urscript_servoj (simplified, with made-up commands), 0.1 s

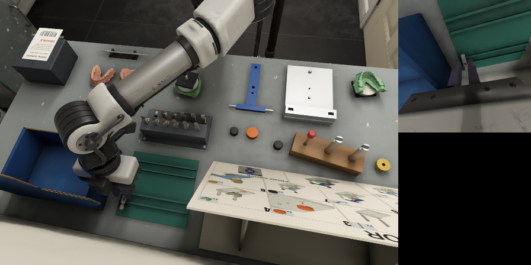R joints 2 94 100 53 91 75 136, 885 -329 38, 23 -4 -97, 21 98 1, 15. Torso joints 647. Base. Camera 1018 -112 609, -42 -7 -90, 2 100 -9
servoj([0.0342, 1.6389, 1.7438, 0.9333, 1.5807, 1.3093, 2.3671])
rq_move(221)
set_torso([0.647])
set_base([0.000, 0.000, 0.0000])

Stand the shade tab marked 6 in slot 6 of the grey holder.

servoj([0.0358, 1.6372, 1.7444, 0.9297, 1.5812, 1.3083, 2.3687])
